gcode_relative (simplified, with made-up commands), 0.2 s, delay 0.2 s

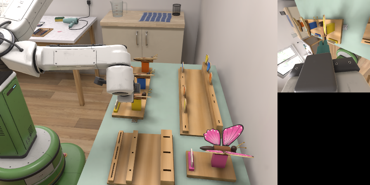R 576 -192 154, 6 75 -66, -3 -66 -75, 2. Base. Camera 630 -910 638, -2 83 -56, 100 2 -2

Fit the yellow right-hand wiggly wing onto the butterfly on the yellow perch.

G91 G1 X1.0 Y7.5 Z-7.9 A0.0 B0.0 C0.0 S0.0
